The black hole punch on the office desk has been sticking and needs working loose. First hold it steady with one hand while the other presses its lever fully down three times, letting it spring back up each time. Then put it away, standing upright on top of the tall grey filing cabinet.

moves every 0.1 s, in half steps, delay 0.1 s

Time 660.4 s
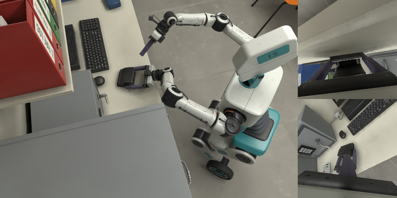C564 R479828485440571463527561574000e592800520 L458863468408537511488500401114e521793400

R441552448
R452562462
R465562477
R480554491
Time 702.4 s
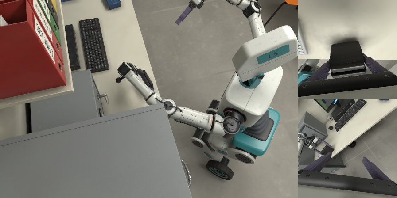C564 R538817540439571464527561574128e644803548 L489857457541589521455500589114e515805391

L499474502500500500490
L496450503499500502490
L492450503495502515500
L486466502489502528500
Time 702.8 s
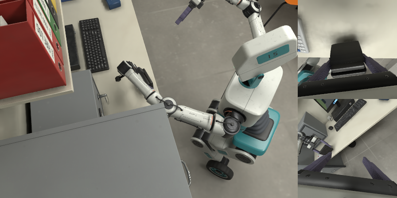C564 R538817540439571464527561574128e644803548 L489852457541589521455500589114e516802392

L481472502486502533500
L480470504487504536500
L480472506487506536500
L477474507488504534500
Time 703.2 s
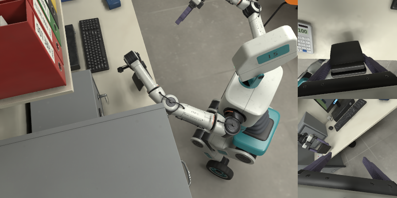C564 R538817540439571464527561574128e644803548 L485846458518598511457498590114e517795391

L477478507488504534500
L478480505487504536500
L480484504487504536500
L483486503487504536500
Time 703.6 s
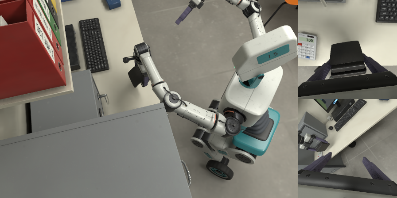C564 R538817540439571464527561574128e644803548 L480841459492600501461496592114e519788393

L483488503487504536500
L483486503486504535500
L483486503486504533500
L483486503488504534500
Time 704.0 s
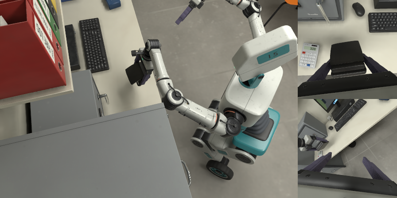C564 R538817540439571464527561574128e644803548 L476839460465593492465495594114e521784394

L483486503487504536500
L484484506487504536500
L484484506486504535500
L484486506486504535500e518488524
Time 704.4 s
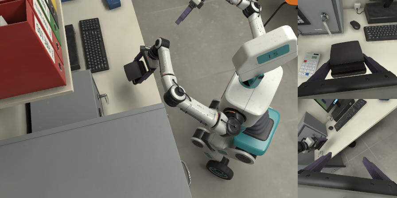C564 R538817540439571464527561574128e644803548 L472836461442580485469495595114e524781397

L484484506487504536500e518488524
L484482506487504536500
L486484507488504534500
L486486507488504534500
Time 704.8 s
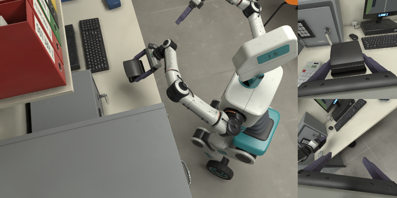C564 R538817540439571464527561574128e644803548 L469833462422559480473497596114e527779402

L489486504489502528500
L492490503492502523500
L495492502
L499498502498500504500
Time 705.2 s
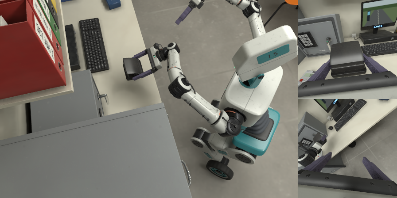C564 R538817540439571464527561574128e644803548 L466831463411539478476500597114e529780407

hold
hold
hold
hold
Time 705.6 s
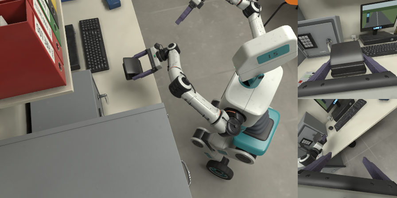C564 R538817540439571464527561574128e644803548 L466831464410538478476500597114e530781408

hold
L501496498499500502500
hold
L500498500
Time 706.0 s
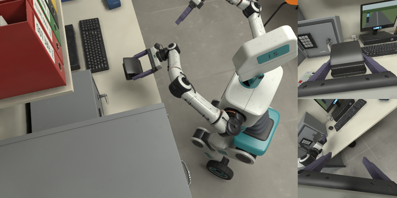C564 R538817540439571464527561574128e644803548 L466831463410538478476500597114e530781408

hold
hold
hold
hold
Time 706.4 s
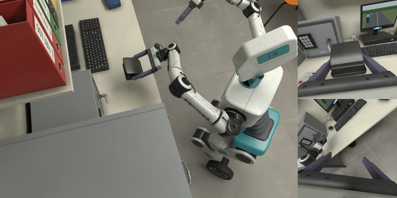C564 R538817540439571464527561574128e644803548 L466831463410537477476500597114e530781408

hold
hold
hold
hold
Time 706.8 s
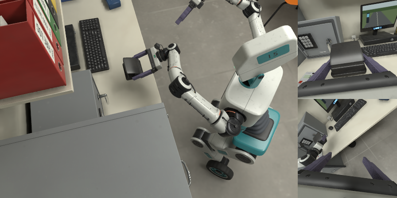C564 R538817540439571464527561574128e644803548 L466831463410537477476500597114e530781408

hold
hold
hold
hold
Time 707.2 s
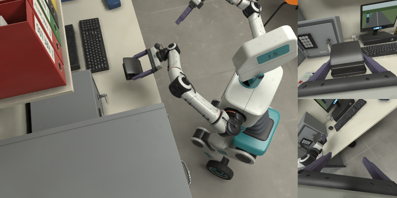C564 R538817540439571464527561574128e644803548 L466831463410537477476500597114e530781408

hold
hold
hold
hold
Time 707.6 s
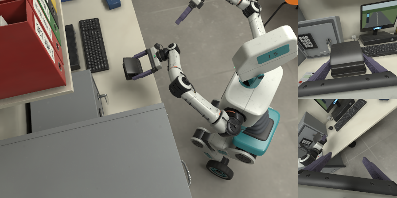C564 R538817540439571464527561574128e644803548 L466831463410537477476500597114e530781408

hold
hold
hold
hold
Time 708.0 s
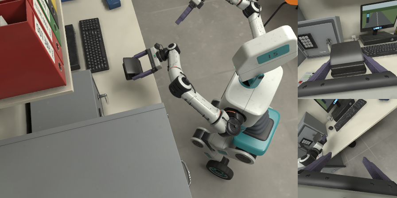C564 R538817540439571464527561574128e644803548 L466831463410537477476500597114e530781408

hold
hold
hold
hold
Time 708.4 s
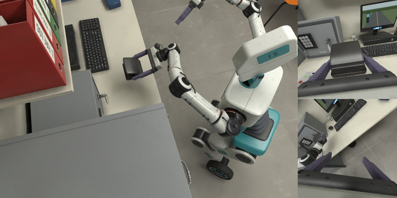C564 R538817540439571464527561574128e644803548 L466831463410537477476500597114e530781408

hold
hold
hold
hold
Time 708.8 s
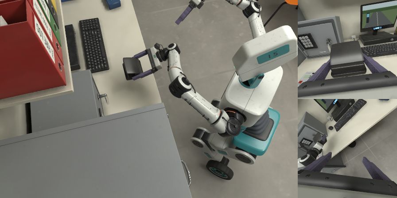C564 R538817540439571464527561574128e644803548 L466831463410537477476500597114e530781408

hold
hold
hold
hold
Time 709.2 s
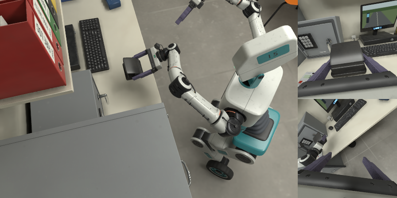C564 R538817540439571464527561574128e644803548 L466831463410537477476500597114e530781408

hold
hold
hold
hold
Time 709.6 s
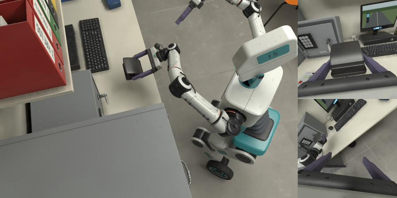C564 R538817540439571464527561574128e644803548 L466831463410537477476500597114e530781408

hold
hold
hold
hold
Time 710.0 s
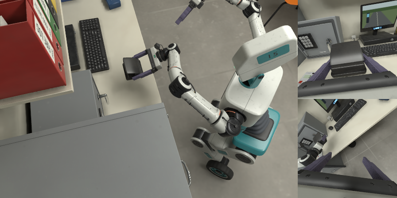C564 R538817540439571464527561574128e644803548 L466831463410537477476500597114e530781408

hold
hold
hold
hold
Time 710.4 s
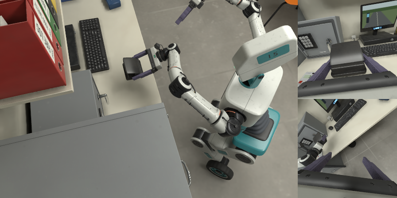C564 R538817540439571464527561574128e644803548 L466831463410537477476500597114e530781408

hold
hold
hold
hold
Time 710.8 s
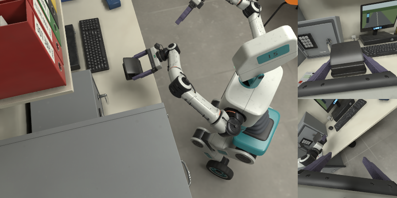C564 R538817540439571464527561574128e644803548 L466831463410537477476500597114e530781408

hold
hold
hold
hold
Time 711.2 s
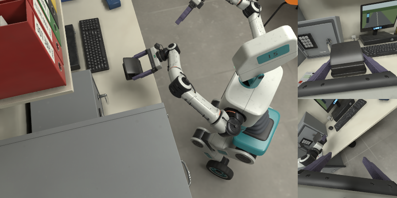C564 R538817540439571464527561574128e644803548 L466831463410537477476500597114e530781408

L504472486500498500500
L508444473
L510420460500496500500
L511410454500494500500
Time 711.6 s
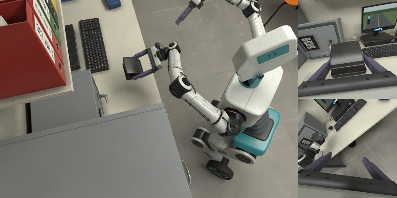C564 R538817540439571464527561574128e644803548 L467825461410537477475500597114e530777405

L512404452500494500500
L512402452499494502500
L513404453499494502500
L512404452500494500500e522454457
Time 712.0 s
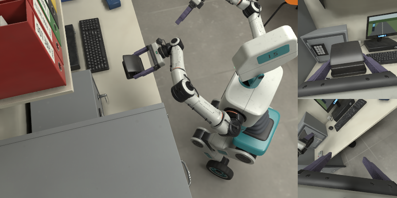C564 R538817540439571464527561574128e644803548 L469805451411538474472500596114e532766395

L512404452500494500500e524456458
L512404452e522462462
L512406455499496502500e526464464
L512404452500494500500e540456468
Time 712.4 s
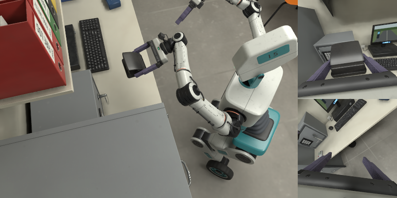C564 R538817540439571464527561574128e644803548 L472785440412538471468500595114e536757385

L512402452500494500500e542458471
L513404453501494503500e534468474
L513406453501494503500e529476476
L512404452499494502500e528478482
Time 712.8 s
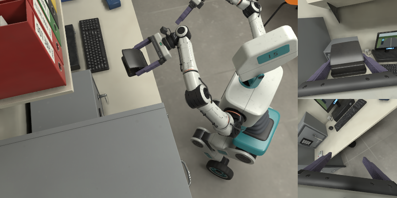C564 R538817540439571464527561574128e644803548 L474764430413538467464500593114e544749379

L512402452e528480487
L513404453499496502500e530482492
L513404453499494502500e529482498
L512404452499494502500e530484507
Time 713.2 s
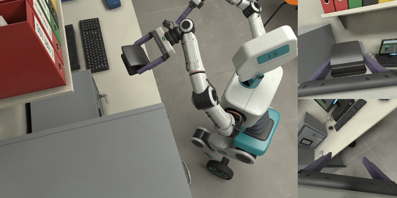C564 R538817540439571464527561574128e644803548 L477744420415538464461500592114e550745375

L512406452499494502500e530486512
L511406448501494503500e527490517
L510410441501494503500e520492518
L508418433499494502500
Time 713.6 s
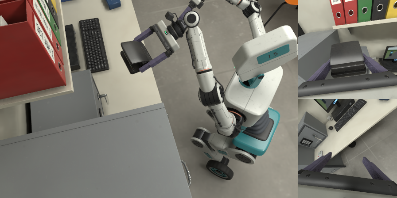C564 R538817540439571464527561574128e644803548 L479723409417538460457500590114e556742378

L506428423499494502500
L504436416498494504500
L500446407499494502500
L495458403499494502500
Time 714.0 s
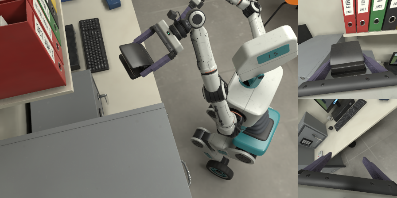C564 R538817540439571464527561574128e644803548 L481708392418538457453500588114e560741380

L494472400499494502500
L494482395
L492490395500496500500
L491494394500494500500
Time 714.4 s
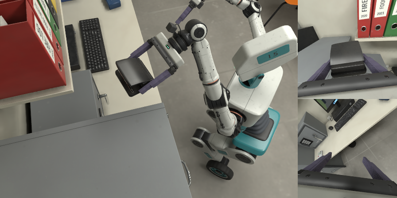C564 R538817540439571464527561574128e644803548 L479701370420537454450500587114e560739371

L489498397500494500500
L492500396500496500500
L492508396499496502500e483518428
L490516400499496502500
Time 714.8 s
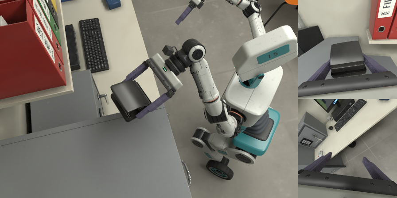C564 R538817540439571464527561574128e644803548 L477701347422538451447500585114e559741357

L487524412
L490528427500498500500e484530435
L494526446e483530448
L496522463e487524463
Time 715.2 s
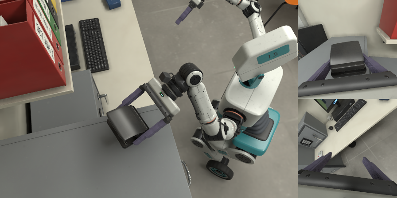C564 R538817540439571464527561574128e644803548 L475706328422537449445500584114e556747340

L500510482
hold
L501496503
hold
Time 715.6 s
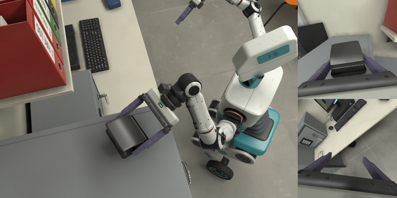C564 R538817540439571464527561574128e644803548 L474709322422537449445500584114e554751335

L500498500
hold
hold
hold
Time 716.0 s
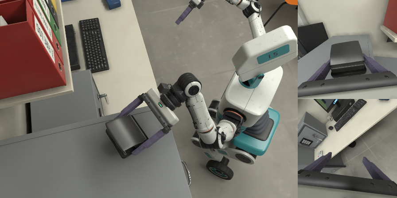C564 R538817540439571464527561574128e644803548 L474709322423537449445500584114e554750335

hold
hold
hold
hold
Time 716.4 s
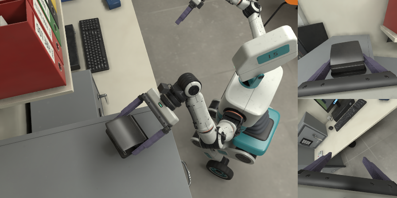C564 R538817540439571464527561574128e644803548 L474709322423537449445500584114e554750335

hold
hold
hold
hold
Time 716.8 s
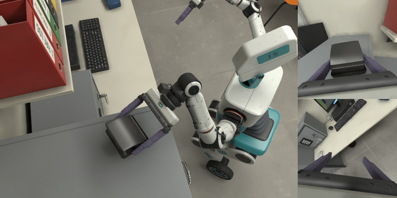C564 R538817540439571464527561574128e644803548 L474709322423537449445500584114e554750335

hold
hold
L502516501
L502532501
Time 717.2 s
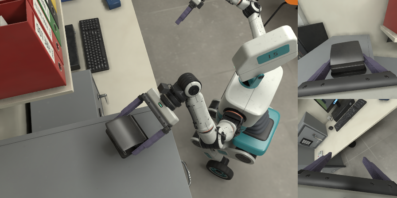C564 R538817540439571464527561574128e644803548 L474709322423537449445500584114e554750335

L499538497e483532465
L500534500
L501528503
L502522501
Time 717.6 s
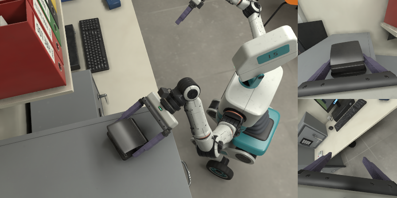C564 R538817540439571464527561574128e644803548 L474717322422537449445500584114e551757328

L503516499
L501516498
hold
hold
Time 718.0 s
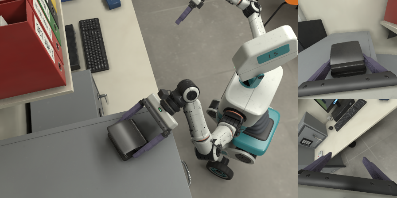C564 R538817540439571464527561574128e644803548 L474719323422537449446501584115e550759326

hold
hold
hold
hold
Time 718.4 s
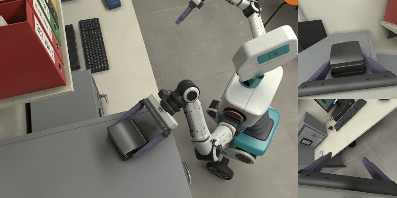C564 R538817540439571464527561574128e644803548 L474719323422536449446501584114e550759326

hold
hold
hold
hold
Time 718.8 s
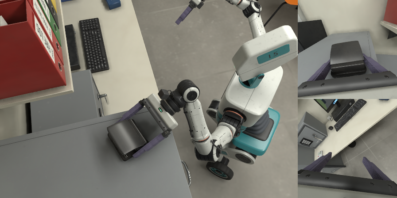C564 R538817540439571464527561574128e644803548 L474719323422536449446501584114e550759326

L501512498
hold
L501514498504498497514
hold
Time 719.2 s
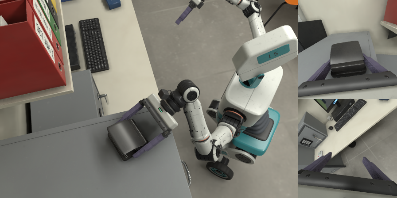C564 R538817540439571464527561574128e644803548 L474719323422536449446501584114e550759326

hold
hold
L497506501501500498500
L506492507499500502500
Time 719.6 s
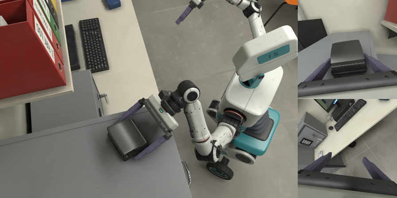C564 R538817540439571464527561574128e644803548 L474720322422537449445500584128e550759325

L517472515498500504500
L534450523494500508500e506480520
L546440529492500512500e506482520
L549438532491500514500e508480520
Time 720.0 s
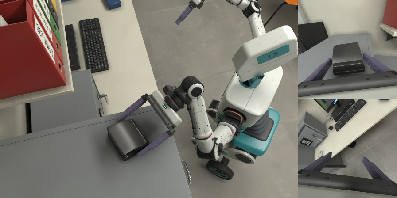C564 R538817540439571464527561574128e644803548 L478714325421533448445500584128e551757328

L551436533490500515500e511478523
L544444529491500514500e510482520
L534456523493500510500e509484518
L520474514495500506500
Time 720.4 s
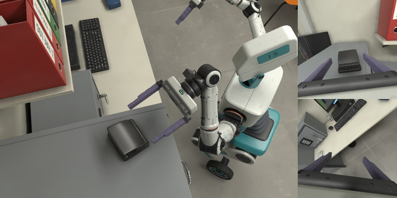C564 R538817540439571464527561574128e644803548 L489701332418521447445500584128e554752332

L509490504
hold
hold
hold
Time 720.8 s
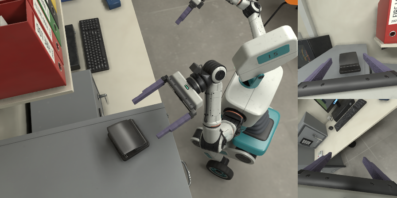C564 R538817540439571464527561574128e644803548 L491698334417517446446500584128e554751333

hold
hold
hold
hold
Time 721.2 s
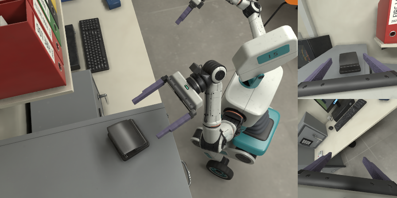C564 R538817540439571464527561574128e644803548 L491698334417517446445500584128e554751333

hold
hold
hold
hold
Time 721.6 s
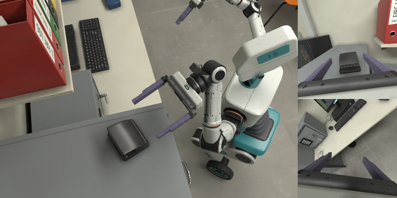C564 R538817540439571464527561574128e644803548 L491698334417517446445500584128e554751333

hold
hold
hold
hold
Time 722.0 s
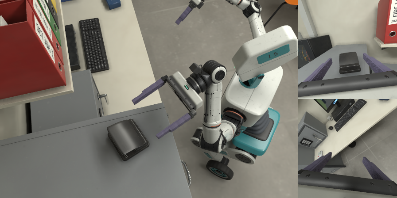C564 R538817540439571464527561574128e644803548 L491698334417517446445500584128e554751333

hold
hold
hold
hold
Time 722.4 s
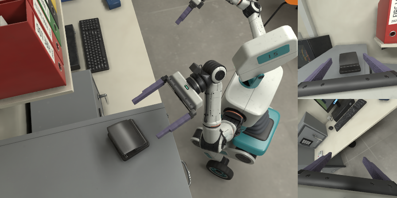C564 R538817540439571464527561574128e644803548 L491698334417517446445500584128e554751333

hold
hold
hold
hold
